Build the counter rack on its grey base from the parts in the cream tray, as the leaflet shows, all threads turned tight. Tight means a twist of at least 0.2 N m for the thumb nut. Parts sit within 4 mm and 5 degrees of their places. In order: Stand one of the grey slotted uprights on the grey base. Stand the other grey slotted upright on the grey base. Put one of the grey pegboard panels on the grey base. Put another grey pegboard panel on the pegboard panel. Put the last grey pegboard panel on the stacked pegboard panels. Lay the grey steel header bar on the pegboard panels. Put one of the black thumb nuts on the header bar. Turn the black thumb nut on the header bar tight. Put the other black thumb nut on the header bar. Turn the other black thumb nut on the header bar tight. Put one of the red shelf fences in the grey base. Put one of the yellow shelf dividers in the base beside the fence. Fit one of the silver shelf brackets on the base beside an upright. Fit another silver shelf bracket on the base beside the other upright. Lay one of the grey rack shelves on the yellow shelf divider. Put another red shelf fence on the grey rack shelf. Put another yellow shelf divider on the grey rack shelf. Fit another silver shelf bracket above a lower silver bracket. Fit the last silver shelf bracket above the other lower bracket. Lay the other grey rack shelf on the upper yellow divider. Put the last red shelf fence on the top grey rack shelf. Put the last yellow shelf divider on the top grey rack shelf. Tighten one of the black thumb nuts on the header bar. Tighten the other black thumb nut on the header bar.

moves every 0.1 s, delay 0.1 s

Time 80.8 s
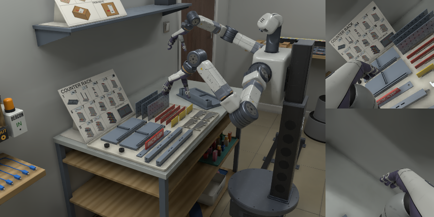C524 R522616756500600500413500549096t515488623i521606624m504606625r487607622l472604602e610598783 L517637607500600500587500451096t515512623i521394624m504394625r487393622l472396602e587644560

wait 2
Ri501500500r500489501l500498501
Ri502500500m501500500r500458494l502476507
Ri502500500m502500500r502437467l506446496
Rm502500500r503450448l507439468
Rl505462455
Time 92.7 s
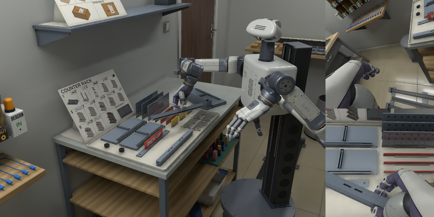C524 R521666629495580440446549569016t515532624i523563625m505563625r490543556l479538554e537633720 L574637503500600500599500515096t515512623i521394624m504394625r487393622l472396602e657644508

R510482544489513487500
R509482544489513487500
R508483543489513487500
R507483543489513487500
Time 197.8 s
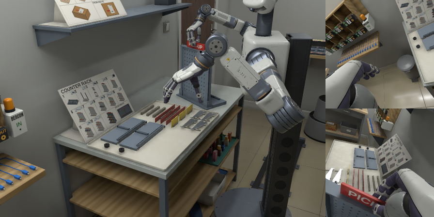C524 R549602733510596473416494446005t514535624i523556625m504556625r489543556l479538554e639590765 L519603507500600500599500483096t515512623i521394624m504394625r487393622l472396602e600610487

R500500500t501497500i501504500m502504500r500499503l500501504
Rr500497504
Rm501501501r500498504
Rt500500501l500500502
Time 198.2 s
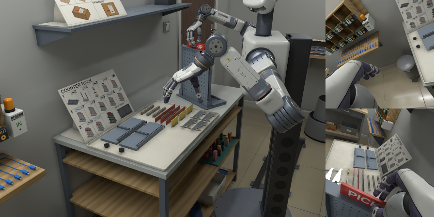C524 R549603733510596474416494446016t515531624i524563625m506562625r490541561l479538557e639589765 L519603507500600500599500483096t515512623i521394624m504394625r487393622l472396602e600610487

Rr500500502
Rl500500501
Rr500501501
Rr500501501
Rr500501501 Lr500502500
Rr500500501 Li501500500m501500500r500520501l501508504
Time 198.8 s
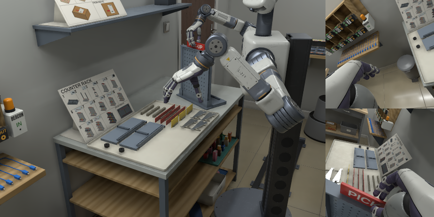C524 R549603733510596474416494446017t515531625i524563625m506563626r490540565l478538559e639589765 L519603507500600500599500483096t515512623i521394624m504394625r487393622l472396602e600610487

Rr500500501 Li502500500r501551487l503537506
Li502500500m502500500r502562457l507561486
Lr502541448l506553460
Lr502514463l505526456
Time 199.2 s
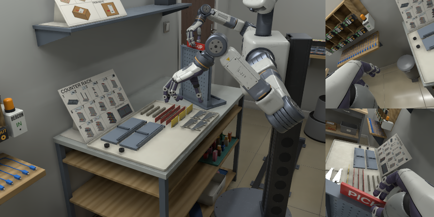C524 R549603733510596474416494446017t515531625i524563625m506563626r490540566l478539559e639589765 L519603507500600500599500483096t515512623i523395624m506394625r489456593l476449599e600610487

Lr501501487
hold
Lt500495501i500507501m500506500r500499496l500499495
R500498500 Lt500488501i500515501m500512500
